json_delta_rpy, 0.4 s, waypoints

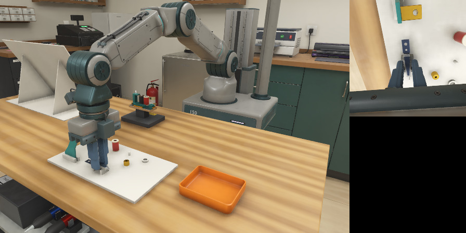R 740 -18 33, 0 0 -100, -100 0 0, 15. Base. Camera 1090 413 353, -79 -50 -36, -54 84 1

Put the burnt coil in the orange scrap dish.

{"arm": {"position": {"x": -0.1, "y": 0.1, "z": 7.3}, "grip": 0.20}, "base": {"forward": -0.1, "left": 0.0, "turn_left": 0.0}}
